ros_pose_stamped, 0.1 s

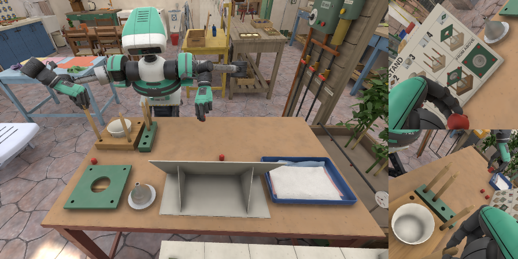R 451 -251 261, -1 -1 -100, -17 98 -1, 1, tips 15 35 124, 16 57 125, 6 44 66, -10 42 59, -22 41 53. L 467 293 200, 12 12 -99, -97 21 -10, 17, tips 15 -29 124, 24 -60 125, 6 -61 125, -10 -43 56, -22 -42 51. Base. Camera 1163 283 696, -77 -3 -63, -2 100 -3
right_pose: {position: {x: 0.4508, y: -0.2509, z: 0.2612}, orientation: {x: 0.087, y: -0.996, z: 0.004, w: 0.006}}
right_gripper: {position: 0.0005}
right_thumb: {thumb_x: 0.0151, thumb_y: 0.0351, thumb_z: 0.1241}
right_index: {index_x: 0.0161, index_y: 0.0570, index_z: 0.1253}
right_middle: {middle_x: 0.0064, middle_y: 0.0444, middle_z: 0.0661}
right_ring: {ring_x: -0.0097, ring_y: 0.0421, ring_z: 0.0589}
right_little: {little_x: -0.0216, little_y: 0.0407, little_z: 0.0531}
left_pose: {position: {x: 0.4669, y: 0.2927, z: 0.2001}, orientation: {x: -0.629, y: 0.773, z: 0.006, w: 0.085}}
left_gripper: {position: 0.0166}
left_thumb: {thumb_x: 0.0153, thumb_y: -0.0292, thumb_z: 0.1242}
left_index: {index_x: 0.0238, index_y: -0.0601, index_z: 0.1250}
left_middle: {middle_x: 0.0056, middle_y: -0.0615, middle_z: 0.1252}
left_ring: {ring_x: -0.0100, ring_y: -0.0429, ring_z: 0.0555}
left_little: {little_x: -0.0220, little_y: -0.0418, little_z: 0.0506}
base: {forward: 0.0000, left: 0.0000, turn_left: 0.000}

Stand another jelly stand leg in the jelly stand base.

right_pose: {position: {x: 0.4515, y: -0.2510, z: 0.2564}, orientation: {x: 0.087, y: -0.996, z: 0.002, w: 0.005}}
right_gripper: {position: 0.0000}
right_thumb: {thumb_x: 0.0155, thumb_y: 0.0401, thumb_z: 0.1228}
right_index: {index_x: 0.0169, index_y: 0.0518, index_z: 0.1235}
right_middle: {middle_x: 0.0064, middle_y: 0.0447, middle_z: 0.0656}
right_ring: {ring_x: -0.0097, ring_y: 0.0423, ring_z: 0.0586}
right_little: {little_x: -0.0214, little_y: 0.0407, little_z: 0.0531}
left_pose: {position: {x: 0.4668, y: 0.2928, z: 0.2001}, orientation: {x: -0.629, y: 0.773, z: 0.006, w: 0.085}}
left_gripper: {position: 0.0021}
left_thumb: {thumb_x: 0.0168, thumb_y: -0.0501, thumb_z: 0.1172}
left_index: {index_x: 0.0217, index_y: -0.0507, index_z: 0.1219}
left_middle: {middle_x: 0.0060, middle_y: -0.0518, middle_z: 0.1208}
left_ring: {ring_x: -0.0101, ring_y: -0.0431, ring_z: 0.0552}
left_little: {little_x: -0.0216, little_y: -0.0418, little_z: 0.0506}
base: {forward: -0.0001, left: 0.0000, turn_left: 0.000}
